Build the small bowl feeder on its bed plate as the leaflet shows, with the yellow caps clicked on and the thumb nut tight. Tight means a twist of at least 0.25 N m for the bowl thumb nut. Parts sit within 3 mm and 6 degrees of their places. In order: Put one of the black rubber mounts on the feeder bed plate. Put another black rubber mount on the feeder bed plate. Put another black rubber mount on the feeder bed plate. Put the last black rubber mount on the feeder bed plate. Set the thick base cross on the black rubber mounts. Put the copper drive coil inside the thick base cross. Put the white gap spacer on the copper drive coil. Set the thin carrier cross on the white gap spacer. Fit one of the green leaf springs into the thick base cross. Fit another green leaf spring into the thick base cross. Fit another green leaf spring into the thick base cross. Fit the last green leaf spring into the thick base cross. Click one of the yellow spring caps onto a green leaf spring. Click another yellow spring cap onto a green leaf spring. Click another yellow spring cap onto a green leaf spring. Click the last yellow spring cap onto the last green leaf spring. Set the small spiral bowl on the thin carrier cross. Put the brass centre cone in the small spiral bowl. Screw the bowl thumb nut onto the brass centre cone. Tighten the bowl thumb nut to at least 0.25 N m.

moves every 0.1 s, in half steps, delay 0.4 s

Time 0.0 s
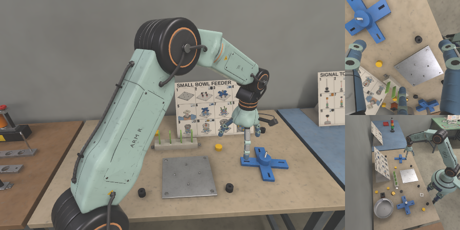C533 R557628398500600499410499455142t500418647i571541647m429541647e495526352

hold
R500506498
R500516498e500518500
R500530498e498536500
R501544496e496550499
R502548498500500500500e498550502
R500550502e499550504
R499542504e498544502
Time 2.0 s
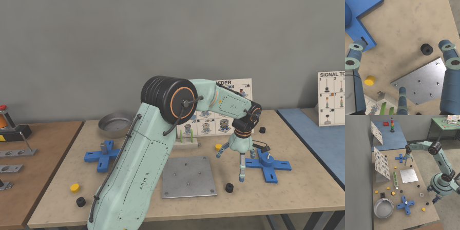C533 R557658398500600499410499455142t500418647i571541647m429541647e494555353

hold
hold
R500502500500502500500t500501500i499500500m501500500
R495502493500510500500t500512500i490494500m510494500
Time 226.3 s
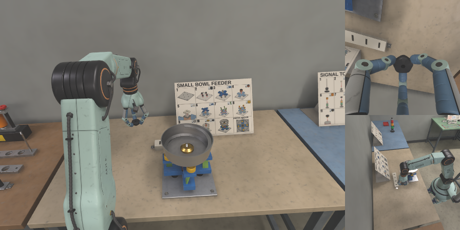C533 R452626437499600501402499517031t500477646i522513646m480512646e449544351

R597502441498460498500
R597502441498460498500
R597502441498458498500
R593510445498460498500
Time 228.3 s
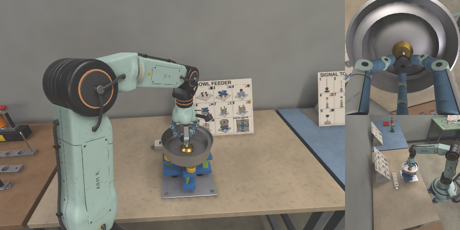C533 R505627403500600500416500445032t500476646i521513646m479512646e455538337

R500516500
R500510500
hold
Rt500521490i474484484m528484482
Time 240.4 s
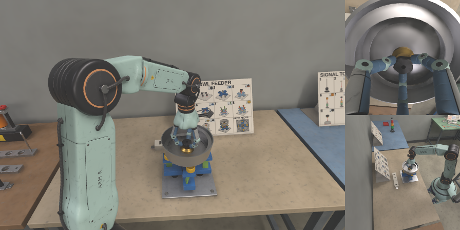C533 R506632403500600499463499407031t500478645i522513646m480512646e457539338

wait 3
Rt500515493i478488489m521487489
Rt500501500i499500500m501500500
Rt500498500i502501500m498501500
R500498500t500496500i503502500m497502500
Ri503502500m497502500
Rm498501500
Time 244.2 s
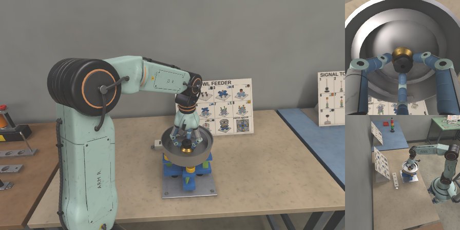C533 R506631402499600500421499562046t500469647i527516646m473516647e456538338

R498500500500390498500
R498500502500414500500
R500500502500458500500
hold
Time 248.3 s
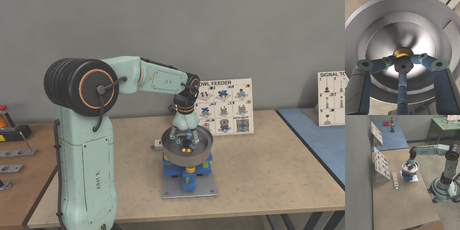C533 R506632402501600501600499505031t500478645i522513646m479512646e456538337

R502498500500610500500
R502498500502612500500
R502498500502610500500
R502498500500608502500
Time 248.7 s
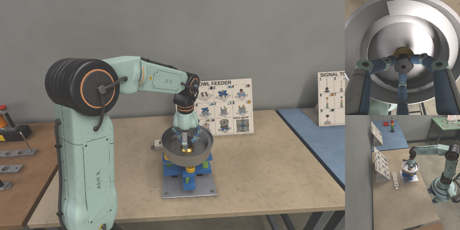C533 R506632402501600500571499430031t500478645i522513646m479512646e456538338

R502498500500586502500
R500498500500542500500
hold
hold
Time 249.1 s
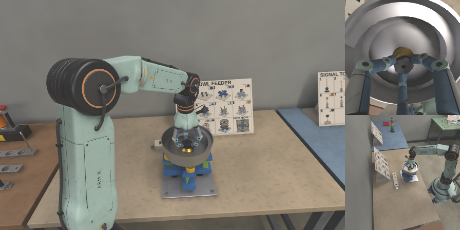C533 R506632403501600500497500400031t500478645i522513646m479512646e456538338

R500498498500500500500t500523488i468483480m530481480
Rt500508497i488494495m511493495
Rt500499500i501500500m499501500
Rt500497500i503502500m498502500
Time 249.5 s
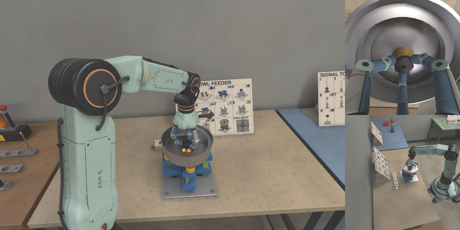C533 R506632403500600499459499409031t500478645i522513646m480512646e456539338

R500500500t500496500i504502500m497503500
Rt500494500i504503500m496503500
Ri502502500m496502500
Ri501501500
R500500500500492500500
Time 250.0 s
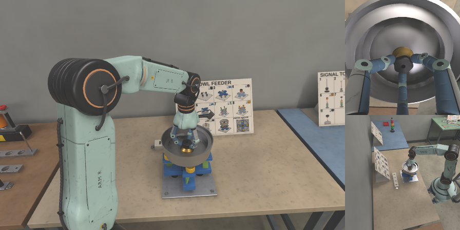C533 R506631403500600499459499409036t500475646i524514646m477513646e456539338

R500500500500454500500
R498500500500414500500
R498500500500396498500
R498500500500390498500
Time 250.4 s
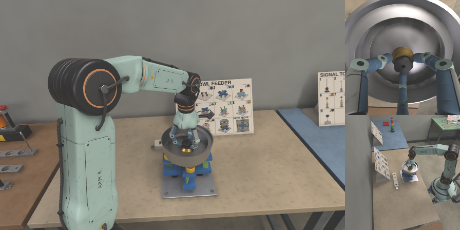C533 R506631403500600499459499409046t500469646i527516646m473516646e456539338

R500500500500390500500
R500500500500390500500
R500500498500390498500
R498500498500390498500
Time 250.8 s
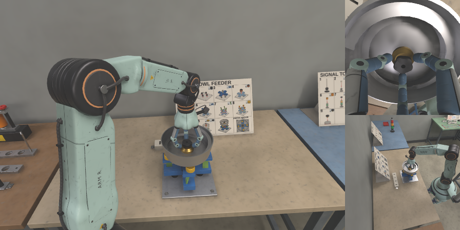C533 R506632403501600499511499401046t500469646i527516646m473516646e456538338

R500498498500392500500
R500500498500390500500
R500500498500390500500
R500500500500390498500
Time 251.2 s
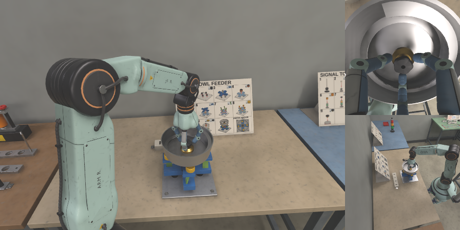C533 R506632402501600500581499442046t500469646i527516646m473516646e456538337

R502500500500388498500
R502500500498390500500
R502500498498390500500
R500500500500390498500
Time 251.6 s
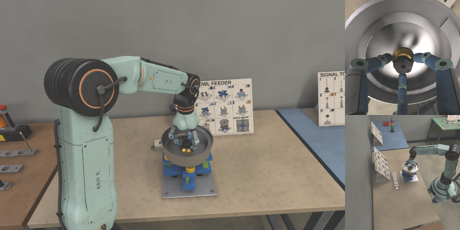C533 R506631402500600501598499520046t500469646i527516646m473516646e456538337

R500500500500390498500
R502500500500390500500
R502500500500392500500
R502500502500390498500
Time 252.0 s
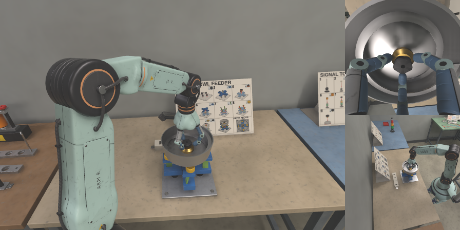C533 R506631402499600501551500586046t500469646i527516646m473516646e456538337

R500500502500390498500
R500500500500390498500
R500500500500388498500
R500500502498390498500
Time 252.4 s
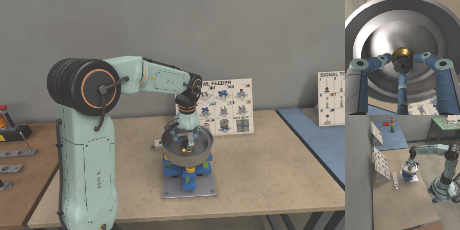C533 R506631402499600501471499596046t500469646i527516646m473516646e456538338

R500500502498392500500
R500500502500392500500
R500500500500390498500
R498500500500396498500
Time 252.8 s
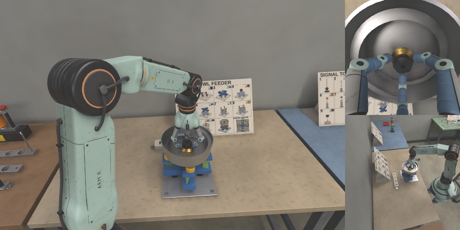C533 R506631402499600500410499543046t500469646i527516646m473516646e456538338

R498500500500436500500
R500500500500478500500
hold
hold
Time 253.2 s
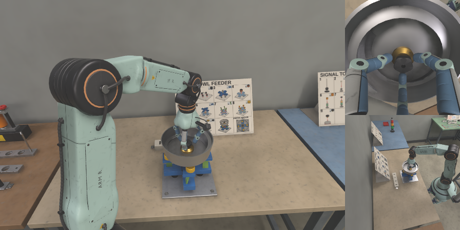C533 R506631402500600499407499463046t500469646i527516646m473516646e457539338

hold
hold
R500502500
hold
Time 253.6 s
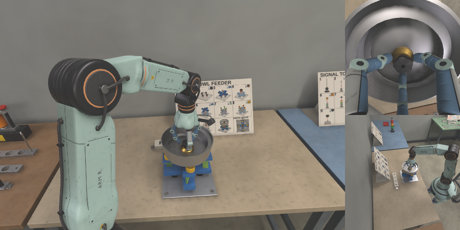C533 R506631402500600499421499438046t500469646i527516646m473516646e457539338

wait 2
Rt500504500i496498500m504498500
hold
Ri496498500m504498500
Rt500504500i496498500m504498500
Ri496497500m504497500
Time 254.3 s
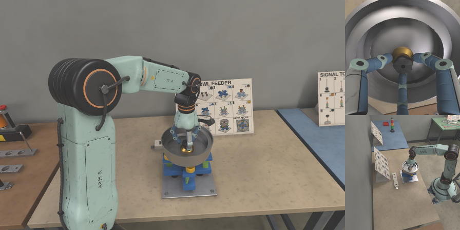C533 R506632402500600499421499439046t500469646i527516646m473516646e457539338

Rt500504500i501500500m504497500
Rt500505498i492495497m508495497
Rt500518492i476486487m523487487
Rt500523488i470482481m529483481
Rt500522489i471483482m528484482
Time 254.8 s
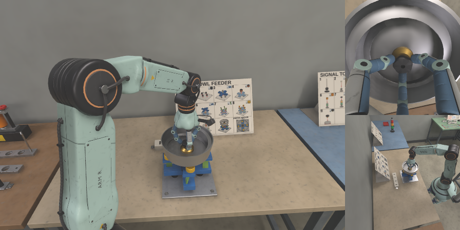C533 R506632402500600499421499439036t500475647i524514647m478513647e457539338

R500500500500524500500
R502500500500568500500
R502500500500600502500
R500500500500610502500t500523488i470483481m529483481
R500500498500610500500t500526486i466481477m532481477
R500500498500610500500t500528484i463480473m535479474
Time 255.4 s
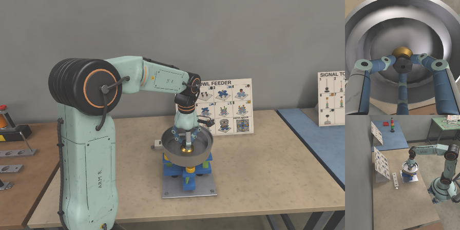C533 R506632402500600499413499450032t500476646i522512646m480512646e457539338

R500500498500610502500t500529483i462479471m536478472
R500500498500610502500
R498500500500610500500
R498498500502612500500
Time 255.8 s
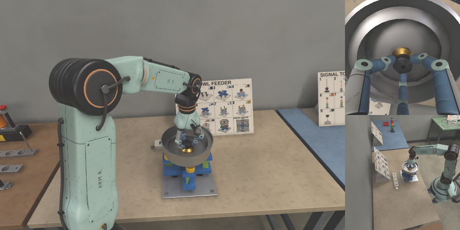C533 R506632402499600499404499529032t500477645i522512646m480513646e457539338

R498498500502610502500
R498500500500610502500
R498500500500612502500
R498498500500610500500
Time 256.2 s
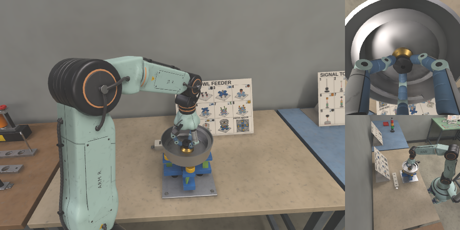C533 R506632402499600500457500590031t500477645i522512646m480513646e457539338

R498498500500608500500
R498500502502610502500
R498500502502610502500
R498498502500612500500
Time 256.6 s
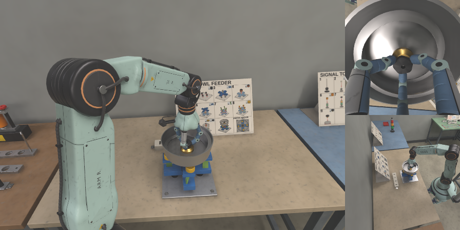C533 R506632402499600501537499593031t500477645i522513646m480513646e456538337

R498498502500612500500
R500500502502610502500
R500500502502610502500
R500498502500610500500
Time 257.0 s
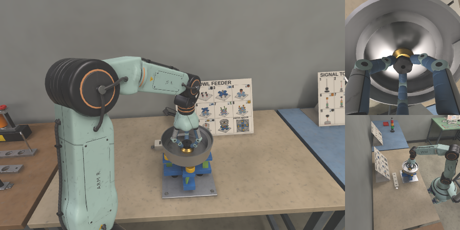C533 R506632402500600501594499535031t500477645i522513646m480513646e456538337

R500498502500610500500
R500500502502610500500
R502500502502610502500
R502498502500610502500
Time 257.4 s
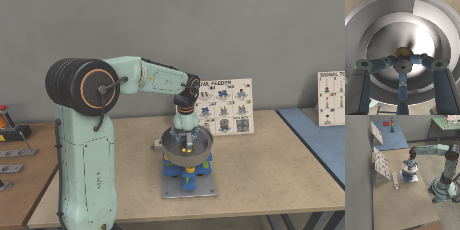C533 R506632402501600500589500455031t500477645i522513646m480513646e456538337

R502500502500610500500i461480471
R502500502500610500500
R500498500500588500500
R500500500500542500500
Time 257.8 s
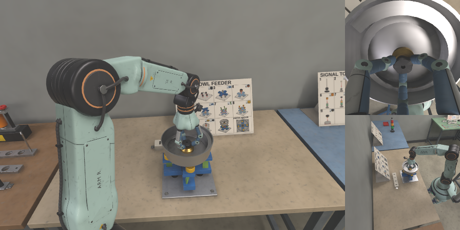C533 R506632402500600500527500404031t500477645i522513646m480513646e456538338

Rt500526485i464480474m534479474
Rt500521490i470484481m528482482
Ri469484481m528482481
Rt500511495i483491492m516490492
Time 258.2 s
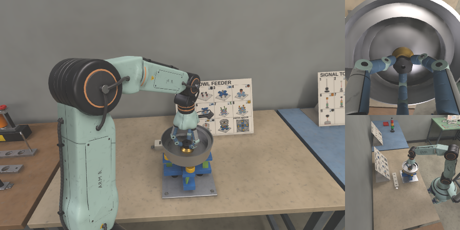C533 R506632403500600499460499408031t500477645i521513646m480513646e457539338

Rt500501500i499500500m501500500
Rt500498500i502501500m499501500
Rt500497500i503502500m497502500
R500500500t500497500
Rm498501500
Ri501501500m498501500
Rt500498500i502501500m497501500
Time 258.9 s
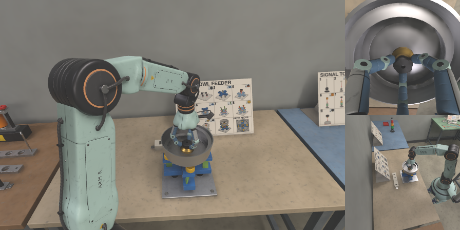C533 R506632403500600499459499409036t500475646i524514646m478514646e456539338

R500500500500476500500t500497500
R500500500500432500500
R500500500500402500500t500498501
R498500500500392500500
R498500500500390498500
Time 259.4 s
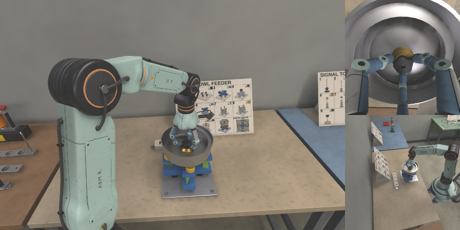C533 R506632403500600499461499408043t500471646i526516646m474515646e456539338

R500500500500390498500
R500500498500390500500
R500500498500392500500
R500500498500390500500
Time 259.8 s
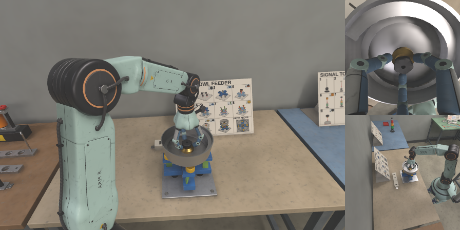C533 R506632403501600499532499405046t500469647i527516646m473516646e456539338

R498500498500390500500
R500500500500390498500
R500500500500390498500
R500500498500388500500
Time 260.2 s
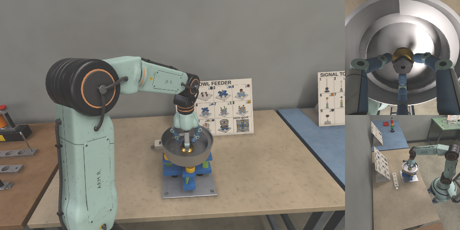C533 R506632402501600500591499459046t500469647i527516646m473516646e456538337

R502500498500390500500
R502500500500392498500
R500500500500390498500
R500500500498388500500
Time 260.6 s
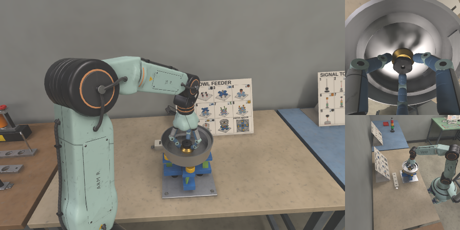C533 R506632402500600501592499540046t500469647i527516646m473516646e456538337

R502500500498390500500
R502500500500390498500
R502500500500392498500
R500500500500390500500
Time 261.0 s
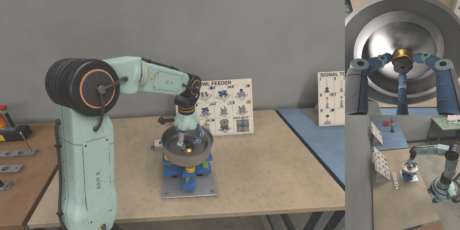C533 R506632402499600501533499594046t500469647i527516646m473516646e456538337

R500500502500390500500
R502500502500390498500
R502500502500388498500
R500500502500390498500
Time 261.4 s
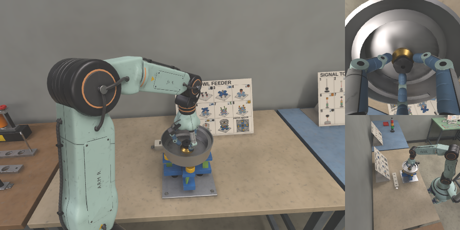C533 R506632402499600500454499589046t500469647i527516646m473516646e456538338

R500500500500390498500
R498500500500414500500
R500500500500458500500
hold
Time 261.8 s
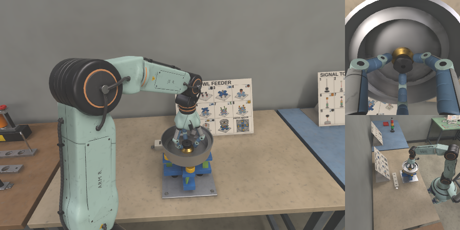C533 R507632402499600500403499526046t500469647i527516646m473516646e457539338

R500500500
hold
Rt500505500i497497500m503498500
hold
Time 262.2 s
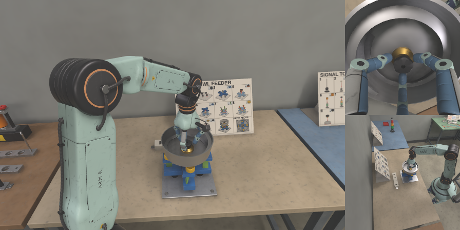C533 R507632402499600499403499476046t500469647i527516646m473516646e457539339

Rt500505500i497498500m503498500
Rt500505500i496498500m503498500
Rt500505500i500501500m503498500
Rt500500499m503498501
Rt500507497i491495497m507496497
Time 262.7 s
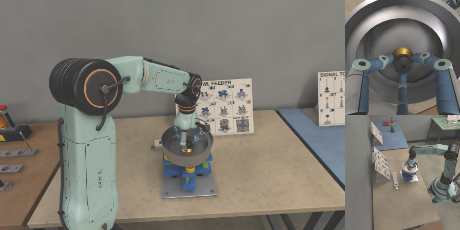C533 R506632402499600499403499477040t500472647i525514646m475514646e457539338

Rt500519491i476485488m522488488
Rt500525488i470482482m528484482
Rt500526487i470481481m529484481
R500500500500526500500t500523488i472483482m527485483
R500500500500572500500i472483483
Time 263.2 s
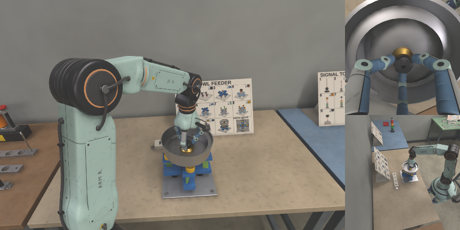C533 R506632402499600499403499477035t500476646i523514646m478512646e457539338

R500498498500606502500
R498498498500616502500t500524488i469483481m527482482
R498500498500616502500t500527485i466481477m531480478
R498500500500616500500t500530483i463480473m534479475
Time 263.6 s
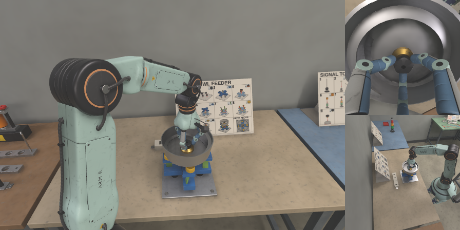C533 R507632402499600499400499492032t500477646i523512646m480513645e457539338

R498498500500616500500t500531481i461479471m535478472
R498498500502618502500
R498498500502620502500
R498498500500618502500
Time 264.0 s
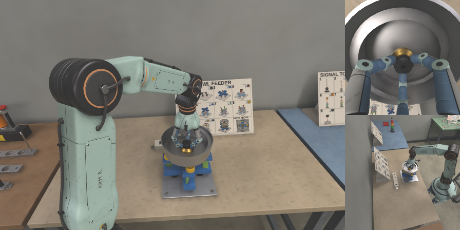C533 R507632402499600500429499570032t500477646i523513646m480513645e457539338

R498498502500616502500
R498498502500618500500
R498498502502616500500
R498498502502618500500
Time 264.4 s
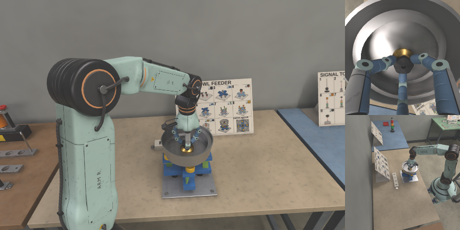C533 R506632402499600501509499600032t500478645i522513646m480513645e456538338

R499498504500618502500
R499498504500618502500
R500498502502618500500
R500498502502616500500
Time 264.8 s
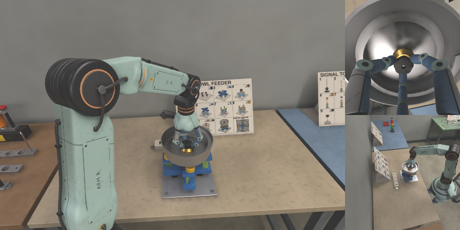C533 R506632402500600501583499556032t500478645i522513646m480513645e456538337

R502498502500594500500
R502498502500544500500t500530483i459483471m532473473
R502498502500512500500
Ri457486471m529470473
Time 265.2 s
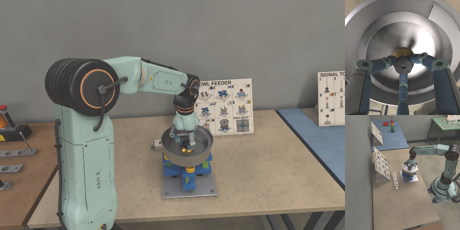C533 R506632402501600501596499472031t500478645i524511646m481515645e456538337

hold
R502498502500512500500i457487471m529469473
R502498502500528500500
R502498502500530500500
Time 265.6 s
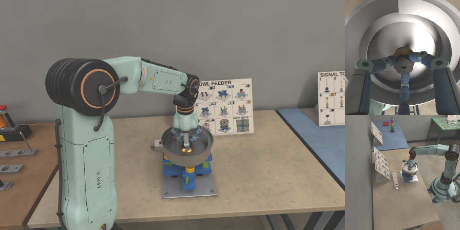C533 R506632402501600500583499445031t500478645i525508646m483517645e456538338

Rt501530483i457487470m529468472
R502498500500506500500
Rt501529483i456488470
hold
